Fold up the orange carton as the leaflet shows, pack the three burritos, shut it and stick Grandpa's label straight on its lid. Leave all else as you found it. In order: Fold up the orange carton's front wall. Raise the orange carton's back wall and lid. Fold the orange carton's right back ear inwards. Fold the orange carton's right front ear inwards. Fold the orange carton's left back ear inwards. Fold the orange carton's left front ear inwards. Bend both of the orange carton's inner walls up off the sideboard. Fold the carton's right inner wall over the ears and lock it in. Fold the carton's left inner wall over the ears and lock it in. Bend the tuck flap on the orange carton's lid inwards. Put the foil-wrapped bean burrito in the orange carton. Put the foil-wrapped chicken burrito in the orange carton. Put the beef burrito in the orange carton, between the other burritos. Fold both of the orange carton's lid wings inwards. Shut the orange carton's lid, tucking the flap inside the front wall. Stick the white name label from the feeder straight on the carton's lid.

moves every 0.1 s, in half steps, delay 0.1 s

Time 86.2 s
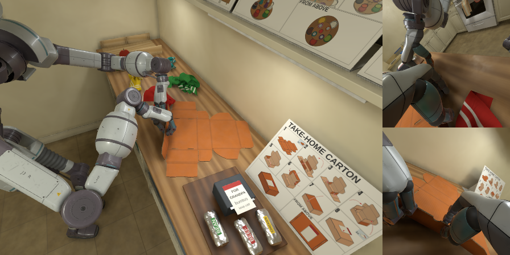C545 R470683431512599499599488498000t524548652i530566653m506566652e412667324 L461687473512599500498500600040t521472653i530412654m505412655e365657555

L490432574500496500500
L496446576500494502500
L500462564498484502500
Rt505523491i499489496m501489494 L504480544498472502500
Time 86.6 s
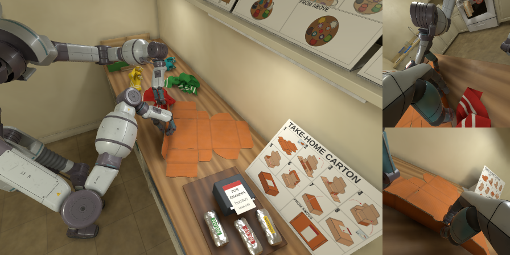C545 R470683431512599499599488498000t524548652i530566653m506566652e412667324 L458673486512599501495500600040t521472653i530412654m505412655e360649562

L504492528498464502500
L506496524498462502500e468482522
L506498526498462502500
L506500526498462502500
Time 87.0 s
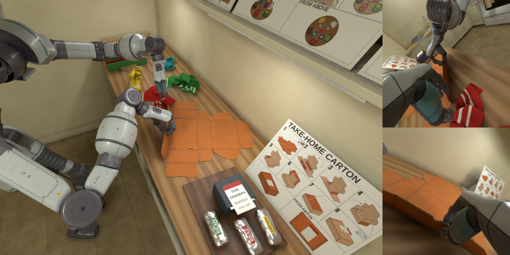C545 R470683431512599499599488498000t524548652i530565654m507566652e412667324 L459670494510599502472501596040t521472653i530412654m505412655e354645567

L506500526496462502500
L508500526496462502500
L508500526498462500500
Rt504523490m499489494 L508500524498462500500
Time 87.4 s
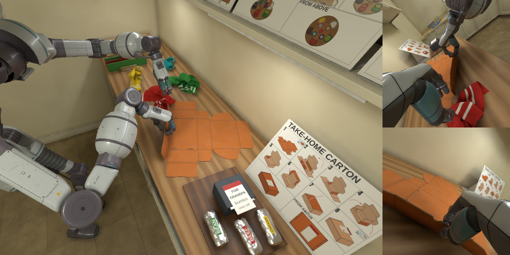C545 R470683431512599499599488498000t524548652i530565654m507566652e412667324 L460670499508600502447502585040t521472653i530412654m505412655e348642570

L508502526498462502500
L508500526498460502500
Rm501490495 L506500526498460502500
L506500526498462500500
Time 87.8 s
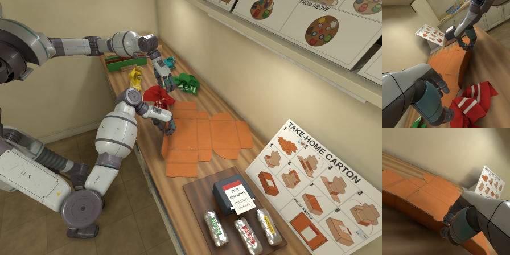C545 R470683432512599499599488498000t523548652i530565654m505566652e412667324 L462670505505600503425502566040t521472653i530412654m505412655e343640572

L508500526498462500500
L508500526498462502500
L508500526498462502500
Rt503523491 L508500526498462502500
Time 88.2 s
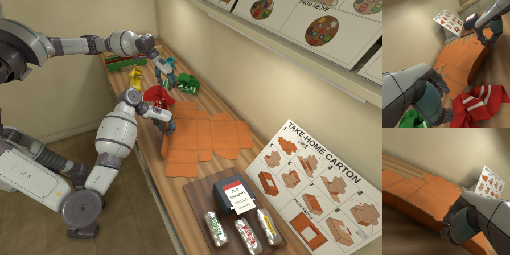C545 R470683431512599499599488498000t523548652i530565654m506566652e412667324 L463670510503600502409502542040t521472653i530412654m505412655e340639574

L508500526498462502500
L508500526498462502500
L508500526498462502500
L508500526500462502500
